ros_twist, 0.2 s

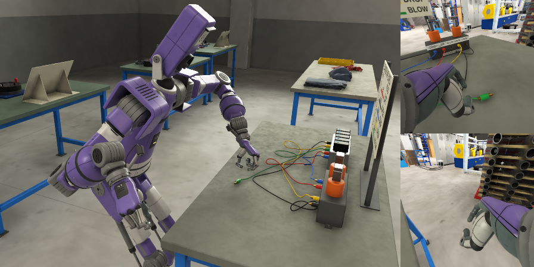R 314 -497 178, 43 26 -87, 51 -86 0, 10, tips 18 29 106, 18 65 108, 6 43 74, -10 40 66. L 385 188 45, -11 -44 -89, -97 24 0, 12, tips 18 -28 106, 17 -66 108, 7 -43 74, -10 -40 66. Base. Camera 738 -1187 739, -36 86 -35, 92 39 3

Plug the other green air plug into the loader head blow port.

right_twist: {linear: {x: 0.000, y: 0.000, z: 0.000}, angular: {x: 0.00, y: 0.00, z: 0.00}}
right_gripper: {position: 0.010}
right_thumb: {thumb_x: 0.000, thumb_y: 0.000, thumb_z: 0.000}
right_index: {index_x: 0.000, index_y: 0.000, index_z: 0.000}
right_middle: {middle_x: 0.000, middle_y: 0.000, middle_z: 0.000}
right_ring: {ring_x: 0.000, ring_y: 0.000, ring_z: 0.000}
left_twist: {linear: {x: -0.046, y: -0.002, z: -0.057}, angular: {x: -0.03, y: 0.01, z: -0.32}}
left_gripper: {position: 0.011}
left_thumb: {thumb_x: 0.000, thumb_y: 0.000, thumb_z: 0.000}
left_index: {index_x: 0.000, index_y: 0.000, index_z: 0.000}
left_middle: {middle_x: 0.000, middle_y: 0.000, middle_z: 0.000}
left_ring: {ring_x: 0.000, ring_y: 0.000, ring_z: 0.000}
cmd_vel: {linear: {x: 0.000, y: 0.000}, angular: {z: 0.00}}
